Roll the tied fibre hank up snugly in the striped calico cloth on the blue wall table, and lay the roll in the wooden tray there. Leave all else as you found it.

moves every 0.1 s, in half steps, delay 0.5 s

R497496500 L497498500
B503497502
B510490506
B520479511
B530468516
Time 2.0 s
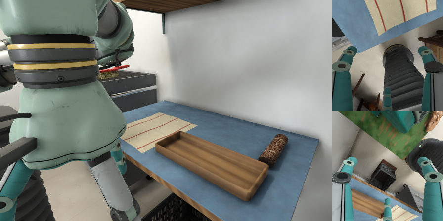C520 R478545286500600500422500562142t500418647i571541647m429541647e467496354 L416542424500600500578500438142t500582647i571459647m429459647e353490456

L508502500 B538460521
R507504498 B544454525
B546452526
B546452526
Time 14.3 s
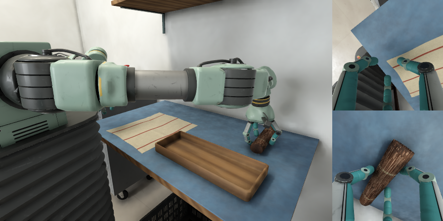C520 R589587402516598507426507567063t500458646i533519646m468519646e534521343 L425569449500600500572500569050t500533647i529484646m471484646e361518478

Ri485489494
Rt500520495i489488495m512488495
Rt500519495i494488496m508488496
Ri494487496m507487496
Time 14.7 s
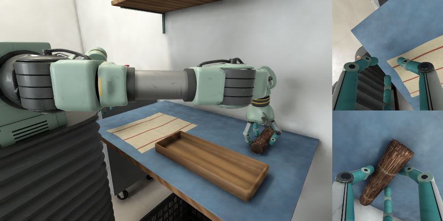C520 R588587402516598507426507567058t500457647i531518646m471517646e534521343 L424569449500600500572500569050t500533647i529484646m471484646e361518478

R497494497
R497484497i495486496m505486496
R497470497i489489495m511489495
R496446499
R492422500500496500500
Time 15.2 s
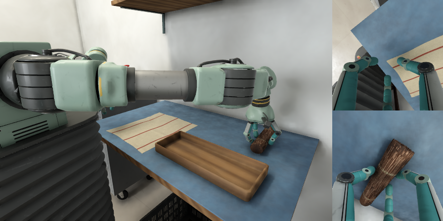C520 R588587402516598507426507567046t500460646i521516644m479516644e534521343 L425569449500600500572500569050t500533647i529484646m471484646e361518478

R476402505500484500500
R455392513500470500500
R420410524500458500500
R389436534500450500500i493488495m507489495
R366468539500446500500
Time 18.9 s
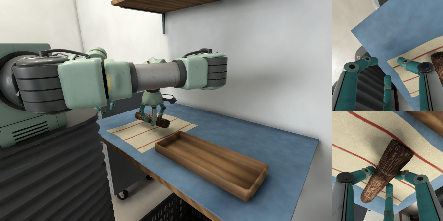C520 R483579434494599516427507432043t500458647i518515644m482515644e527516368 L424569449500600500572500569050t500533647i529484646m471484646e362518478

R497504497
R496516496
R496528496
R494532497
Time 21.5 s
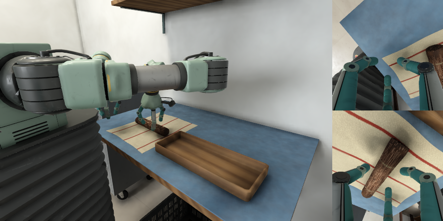C520 R482579433494598517427507432075t500446647i535522646m465522646e528518368 L430574444500600500572500569050t500533647i529484646m471484646e368522477

R462528391481500494500 L522516479
R470536418486500495500 L518512484
R480544446 L514512485
R488536472
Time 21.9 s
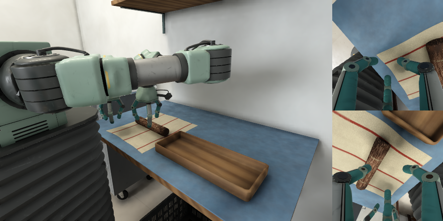C520 R478572422496599511428505431079t500451647i540524647m460524647e528511365 L435578440500600500572500569050t500533647i529484646m471484646e374524475

R494520489
hold
L499498499
hold
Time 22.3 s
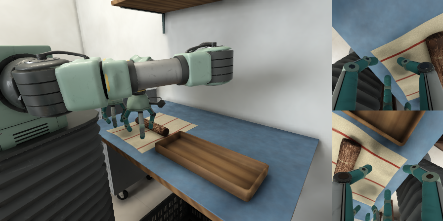C520 R473578405500600502428501431079t500452647i541524647m459524647e529512363 L439581437500600500572500569050t500533647i529484646m471484646e379527473

hold
R497504500t500509500i493496500m507496500 L499504499
R497510500t500512500i490494500m510494500 L497512500
R497518500t500512500i490494500m510494500 L497518500
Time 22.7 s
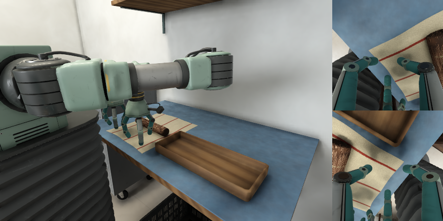C520 R472582403500600500428500431079t500452647i541524647m459524647e529515363 L440582436500600500572500569050t500533647i529484646m471484646e381528473

R497520500t500503499i497498499m503498499 L497520500
R497522500t500508498i490494498m509494498 L497520500
R497520500t500503500i498499500m502499500 L497520497
R497516500t500508498i491495498m509495498 L496518499
R497514497t500499501i501501501m499501501 L496514499
R499512499 L497512500
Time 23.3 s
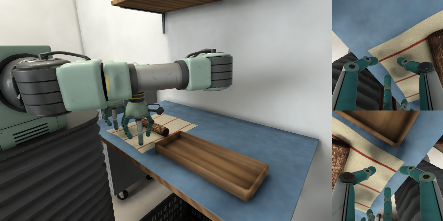C520 R472583403500600500428500431060t500463647i533519647m467519647e529516364 L440583436500600500572500569050t500533647i529484646m471484646e381529473

R499512499t500497501 L499510499
R499510499 L499510499
R497510500 L499510499
hold
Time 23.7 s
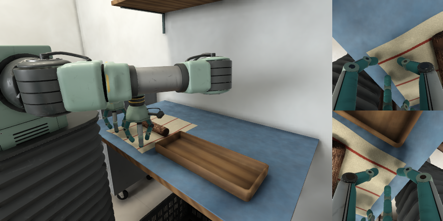C520 R472587403500600500428500431047t500468646i527516646m473516646e529519364 L440587436500600500572500569050t500533647i529484646m471484646e380532472

hold
hold
R500502500t500505500i496498500m504498500 L500502503t500495500i496502500m504502500
R501502501 L502504504
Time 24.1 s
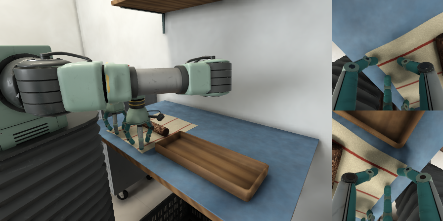C520 R472589403500600500428500431049t500467647i528516646m472516646e529520364 L440589436500600500572500569050t500533647i529484646m471484646e380533472

R504502504m504498500 L503504506t500495500
R506502505t500505500i496498500m504497500 L503504506t500495500i496502500m504502500
R506502505i496498500m504497500 L504504507t500495500i496502500
R507502507t500504500i497497500m500499500 L504504507t500495500m500501500
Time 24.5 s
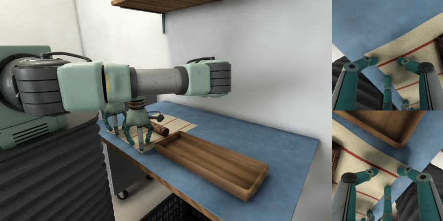C520 R472590403500600500428500431050t500467646i529516646m472517646e529521364 L440590436500600500572500569050t500533647i529484646m471484646e380534472

R507502507t500505500i497497500 L504504507t500495500i496502500
R507502507i497498500 L504504507t500495500i497502500
R506502505t500504500i497498500 L504504507t500495500i497502500m499501500
R506502505t500504500i497498500m500499500 L503504506t500495500i497502500
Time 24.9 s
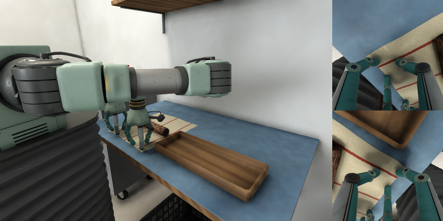C520 R473590404500600500428500431041t500473646i524514646m473516647e529521364 L441590437500600500572500569042t500527647i524486646m473484646e380534472

R506502505t500504500i497498500 L503504506t500495500i497502500
R506502505t500504500i497498500 L503504506t500495500i497502500m499500500
R506502505t500504500i497498500 L503504506t500495500i497502500
R506502505t500504500 L503504506t500495500i497502501
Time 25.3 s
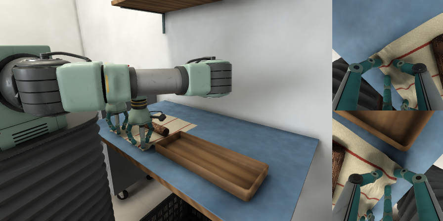C520 R474590405500600500428500431036t500478646i521512646m473516647e529521363 L442590438500600500572500569036t500522647i521487646m472483646e381533472

R507502507t500504500i497498500 L503504506t500495500i497502501
R506502505t500504501i497498501 L503504506t500495500i497503500m499500500
R507502507t500504501 L504504507t500495500i496503500
R506502505t500504500i497498500 Lt500495500i496503500
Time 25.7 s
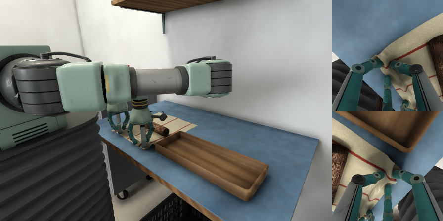C520 R475590406500600500428500431029t500484646i517510646m473516646e529520363 L443590439500600500572500569030t500516647i517490646m472483646e381533472

R504502504t500505500i496497500m499500500 L502504504t500495500
Rt500504500 Lt500495500i496503500m499500501
Rt500504500i497498500 Lt500495500
Rt500505500i497497500 Lt500499500i496503500
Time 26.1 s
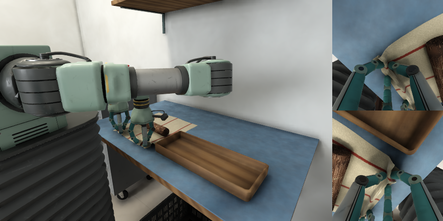C520 R476590407500600501428500431023t500489646i513508646m473516646e529520363 L444590440500600500572500569024t500510647i513492646m471483646e382533472

Rt500505500i498498500 Lt500492496i491507495m509506498
Rt500507496i492494495m509495498 Lt500485491i482512488m519512493
Rt500515491i482488488m519489493 Lt500478486i475516481m526515488
Rt500520486i475483481m525485488 Lm519511490
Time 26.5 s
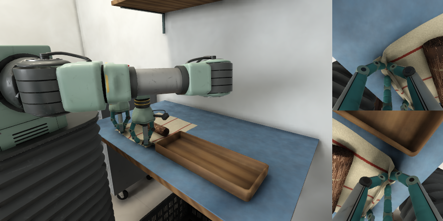C520 R476590407500600501428500431017t500494647i510507646m473516646e529520363 L445590441500600500572500569018t500505647i510493647m470482646e382533472

Rm519489490 Lt500479487m510506495
Rm512494494 Li476518482
Rt500519488
Lt500479487i475518482
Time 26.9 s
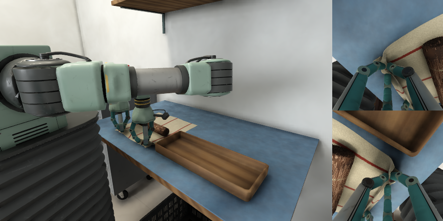C520 R477590408500600501428501431013t500496647i509508647m476514646e529520363 L445590441500600501572500569009t500504647i509492647m481489643e382532472

R501496499 L497498500
R506476503 L502480504
R512454508i476482482 L509458511t500479487i475519481m508504496
R520430519500500500500 L518432519t500479487
R528420526t500519488 L526420527
R538422535 L535420536i475520481
R547432544 L545430545
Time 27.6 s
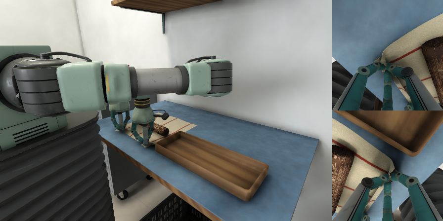C520 R477590408500600501428500431002t500497646i508509646m488506641e529520363 L445590441500600500572500569002t500503647i508491647m489494640e382532472

R556448552 L554446553t500479486
R561466557 L562464560m509505495
R564488563 L565486566
R567506563 L565504566
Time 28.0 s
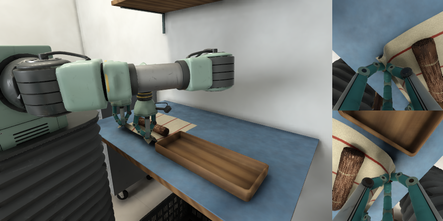C520 R479582410500600500428500431002t500498646i508509646m488507641e530515362 L447582443500600500572500569002t500502647i507490647m489494641e384527472

R567520563 L565520566
R563530559 L560530562
R551538548 L550538552
R540544537 L537542540
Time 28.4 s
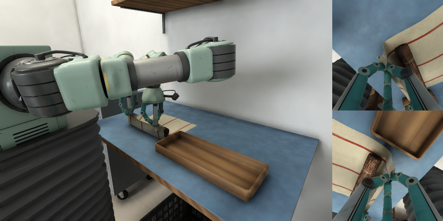C520 R487573418500600500428500431002t500498646i508509646m488507641e529509362 L456573451500600500572500569002t500502647i507490647m489494641e388518470

R526546525 L524544527
R518542516 L515540516
R509530508 L506528511e514530488
L502514504
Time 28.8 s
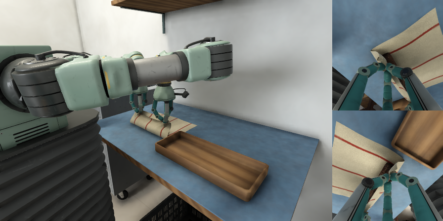C520 R498575428499600500428500431002t500498646i508509646m488507641e528509365 L466575461499600500572501569002t500502647i507490647m489494641e396518466

Li475520480
hold
hold
R499500499 L496502502
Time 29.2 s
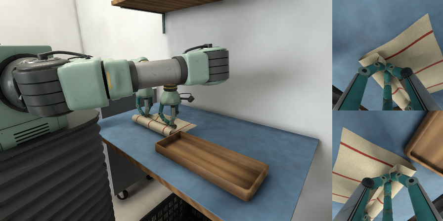C520 R503582433499600500428500431002t500498646i508509646m488507641e528513367 L472582466499600500572501569002t500502647i507490647m489494641e401521463

R501500501t500511492i483486487m504497498 L499502504t500485490i480517485m506503497
R503498506t500486500i505498498m490506504 L502500507t500504497i497508494m497498502
R504498507t500464501i526511501m476514506 L503498508t500516499i513498499m489494506
R506492508t500460501i531515501m473516506 L506492508t500521500i517495500m487492506
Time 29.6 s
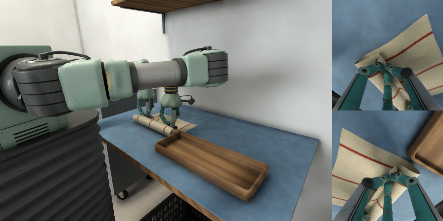C520 R504584434500600500428500431002t500498646i508509646m488507641e528514368 L472584467500600500572500569002t500502647i507490647m489494641e402523462

R506484508t500469500i528515501m479512503 L507484507t500524500i518492501m489493504
R506466508t500486499i514508499 L506466505t500514501i510495501
R502450504m497502499 L502448504t500506500i504498500m498499500
R487436505504500496500i501501500 L485434502
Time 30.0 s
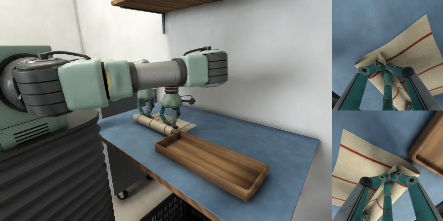C520 R505584434500600500428500431009t500492646i509507645m485508642e527514368 L473584468500600500572500569004t500505646i508492646m488493641e402523462

R469434504508500491500 L462430500t500499500
R441450502515500484500t500501500 L425444496
R419472501520500478500 L392462492
R401490501525500474500 L371480489i499500500
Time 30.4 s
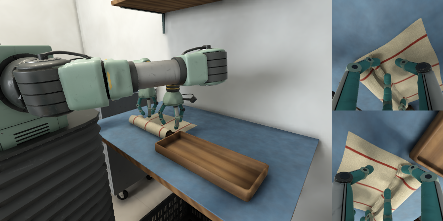C520 R506581436500600500428500431074t500455647i539522646m461522647e527513369 L474582469500600500572500569041t500529646i525486646m476486647e404522461

R395498501526500472500e478486545 L361486488
R394502500526500472500e468488561 L361488488
R397504499526500472500 L359490487
R405504499523500475500 L361490488
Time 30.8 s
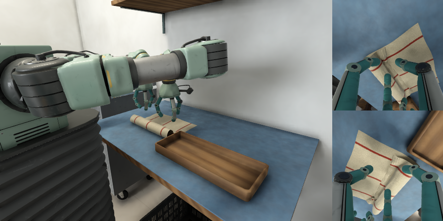C520 R502573436505600505428507431074t500455647i539523646m461522646e527508369 L469572469500600501572500569040t500528646i525486646m476486646e400516464

R419502499520500478500 L367490488
R445500498515500487500 L382492489
L405492491
L439494492
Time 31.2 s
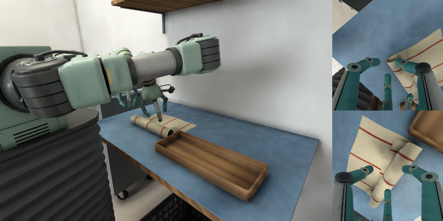C520 R486572437520596519430527433074t500455647i539523646m461522646e524506374 L448570467500600501572499569040t500528646i524486646m476486646e380515474

hold
hold
hold
L499498499
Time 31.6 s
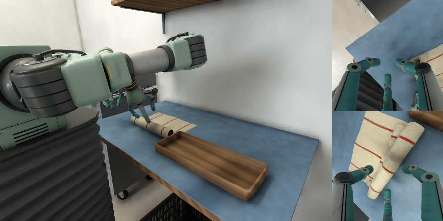C520 R475573437530591529434542437074t500455647i539523646m461522646e517504386 L427569466500600501572499569040t500528646i524486646m476486646e360515478

hold
R499510499
R500532497
R504552498499500499500
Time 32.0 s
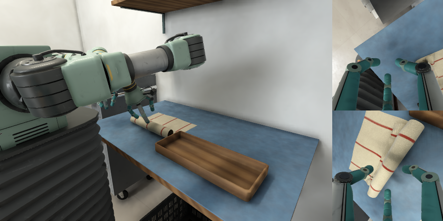C520 R474573437530591530434542438074t500455647i539523646m461522646e516504387 L422568465500600500572500569040t500528646i524486646m476486646e353515479

R510562504
R522546515
R534512529
R545480539
R551462548
